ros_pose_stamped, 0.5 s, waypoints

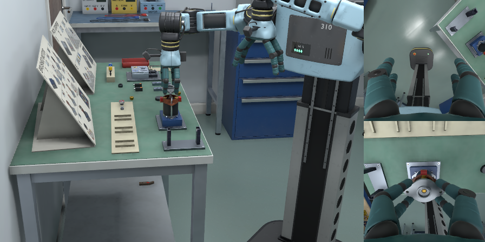R 412 -375 133, 0 0 -100, -71 -70 0, 43, tips 19 -30 130, 19 29 131, -19 29 131, -19 -30 131. L 408 -51 273, 0 0 -100, 0 -100 0, 112, tips 19 66 131, 19 -66 131, -19 -66 131, -19 66 131. Base. Camera 1591 556 657, -74 -55 -40, -60 80 2
right_pose: {position: {x: 0.4118, y: -0.3750, z: 0.1334}, orientation: {x: 0.922, y: -0.387, z: 0.001, w: 0.002}}
right_gripper: {position: 0.0429}
right_thumb: {thumb_x: 0.0194, thumb_y: -0.0298, thumb_z: 0.1303}
right_index: {index_x: 0.0186, index_y: 0.0293, index_z: 0.1305}
right_middle: {middle_x: -0.0186, middle_y: 0.0294, middle_z: 0.1307}
right_ring: {ring_x: -0.0186, ring_y: -0.0298, ring_z: 0.1306}
left_pose: {position: {x: 0.4079, y: -0.0514, z: 0.2728}, orientation: {x: -1.000, y: 0.000, z: 0.001, w: 0.001}}
left_gripper: {position: 0.1117}
left_thumb: {thumb_x: 0.0186, thumb_y: 0.0661, thumb_z: 0.1310}
left_index: {index_x: 0.0186, index_y: -0.0661, index_z: 0.1310}
left_middle: {middle_x: -0.0186, middle_y: -0.0661, middle_z: 0.1310}
left_ring: {ring_x: -0.0186, ring_y: 0.0661, ring_z: 0.1310}
base: {forward: 0.0000, left: 0.0000, turn_left: 0.000}

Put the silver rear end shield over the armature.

right_pose: {position: {x: 0.4105, y: -0.3725, z: 0.1243}, orientation: {x: 0.922, y: -0.387, z: -0.003, w: -0.001}}
right_gripper: {position: 0.0280}
right_thumb: {thumb_x: 0.0188, thumb_y: -0.0223, thumb_z: 0.1291}
right_index: {index_x: 0.0196, index_y: 0.0163, index_z: 0.1275}
right_middle: {middle_x: -0.0176, middle_y: 0.0164, middle_z: 0.1276}
right_ring: {ring_x: -0.0176, ring_y: -0.0158, ring_z: 0.1276}
left_pose: {position: {x: 0.4078, y: -0.0516, z: 0.2728}, orientation: {x: -1.000, y: 0.000, z: 0.001, w: 0.001}}
